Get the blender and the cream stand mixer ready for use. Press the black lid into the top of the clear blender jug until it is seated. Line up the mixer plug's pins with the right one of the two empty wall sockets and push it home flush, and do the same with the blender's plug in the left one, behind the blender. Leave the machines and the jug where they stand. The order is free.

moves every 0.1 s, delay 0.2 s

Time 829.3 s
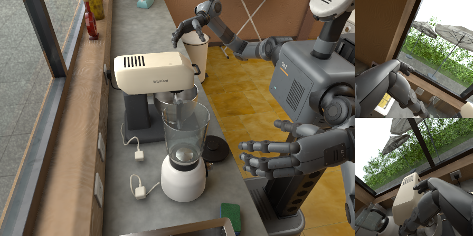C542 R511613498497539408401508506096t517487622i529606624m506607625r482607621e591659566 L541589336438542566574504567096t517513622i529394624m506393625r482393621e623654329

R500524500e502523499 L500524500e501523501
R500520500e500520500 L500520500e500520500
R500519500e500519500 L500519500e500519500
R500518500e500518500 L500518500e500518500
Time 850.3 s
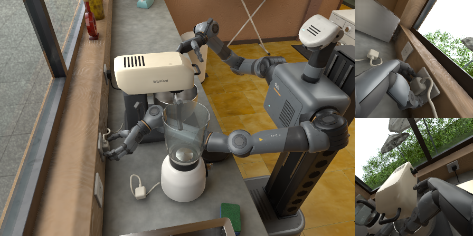C542 R511636499497539408401508506096t517487622i529606623m506607625r482607621e591682566 L434682413406535499495489599056t516488623i527412625m506418625r487460565e558670405

L504468496498510490500i499508500r500500501
L508461501495512491500
L515456509492512493500
L522454517489513495500t501507500i501494500m500493500
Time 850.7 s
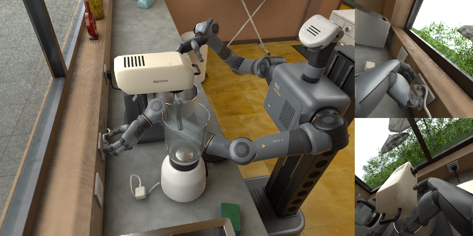C542 R511635499497538408401508506096t517487622i529606623m506607625r482607621e591682566 L436671411413548509506492599050t516486623i527419625m506420624r487460566e557670396

L525455522487513498500t500509500i501492500m500492500e501495483
L526458523486513501500m500493500e500494484
L525460523485514502500e500494486
L525462523485515503500e501494485
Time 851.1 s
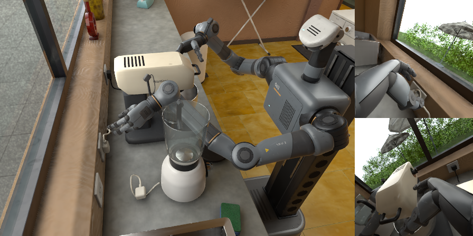C542 R511635499497538408401508506096t517487622i529606623m506607625r482607621e591682566 L446652419418555517525509596063t517493623i527413625m506414624r487460566e557667388

L526464523484516504500e501493483
L527467522483516505500e502493482
L528470520483516506500e503494481
L531475519482517507500e505496478
